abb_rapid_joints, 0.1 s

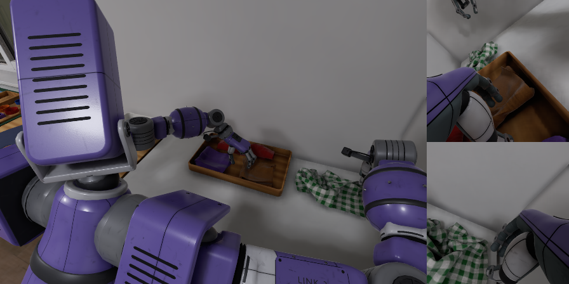R joints 82 80 -37 87 69 -63 20, 554 -527 953, 9 -3 -100, 96 -25 9, 23, tips 15 28 124, 24 66 125, 6 65 125, -10 40 66. L joints 111 0 -89 40 121 -57 -64, 609 -122 822, 0 -11 -99, 0 99 -11, 55, tips 15 -12 124, 24 -82 125, 6 -82 125, -10 -40 66. Torso joints 342. Base. Camera -55 -314 1468, 71 34 -61, 41 -91 -3
T_ROB_R: MoveAbsJ [81.6,80.1,-36.6,87.2,69.2,-62.5,19.8], vmax, fine, tool0;
T_ROB_R: g_MoveTo 22.6;
T_ROB_R: Set_thumb [15.1,28.0,124.4];
T_ROB_R: Set_index [23.6,65.7,125.1];
T_ROB_R: Set_middle [6.1,65.4,125.4];
T_ROB_R: Set_ring [-9.8,40.1,65.9];
T_ROB_L: MoveAbsJ [111.4,0.4,-89.2,40.2,121.0,-57.2,-63.8], vmax, fine, tool0;
T_ROB_L: g_MoveTo 54.9;
T_ROB_L: Set_thumb [15.0,-11.7,124.2];
T_ROB_L: Set_index [23.7,-81.6,125.4];
T_ROB_L: Set_middle [6.2,-81.7,125.3];
T_ROB_L: Set_ring [-9.9,-40.1,66.0];
Set_torso [342.4];
Set_base [0.0,0.0,0.0];

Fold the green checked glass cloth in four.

T_ROB_R: MoveAbsJ [81.6,80.1,-36.6,87.2,69.1,-62.6,19.8], vmax, fine, tool0;
T_ROB_R: g_MoveTo 22.7;
T_ROB_R: Set_thumb [15.1,27.7,124.4];
T_ROB_R: Set_index [23.6,65.6,125.1];
T_ROB_R: Set_middle [5.4,64.7,125.6];
T_ROB_R: Set_ring [-9.9,40.0,66.0];
T_ROB_L: MoveAbsJ [112.2,1.7,-89.4,42.1,120.6,-57.6,-62.4], vmax, fine, tool0;
T_ROB_L: g_MoveTo 54.7;
T_ROB_L: Set_thumb [15.1,-11.8,124.3];
T_ROB_L: Set_index [23.2,-81.2,125.7];
T_ROB_L: Set_middle [6.1,-81.4,125.1];
T_ROB_L: Set_ring [-9.9,-40.1,66.1];
